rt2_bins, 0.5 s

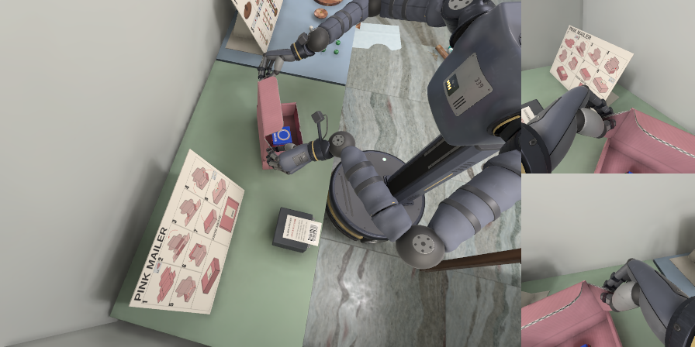R 643 -214 191, 47 59 -66, 80 -60 3, 0, tips 15 38 124, 20 50 125, 4 51 125, -13 50 122, -28 49 109. L 635 70 190, 52 -55 -65, -75 -66 -3, 0, tips 15 -37 124, 21 -50 125, 4 -51 125, -13 -52 123, -28 -49 109. Base. Camera 697 470 973, -3 -38 -92, -100 6 1

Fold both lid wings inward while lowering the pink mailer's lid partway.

0 119 139 127 161 103 76 255 128 128 128 128 129 128 127 129 129 128 128 128 128 128 128 119 117 127 97 101 178 255 128 128 128 128 128 128 128 128 128 128 128 128 128 128 128 128 128 128
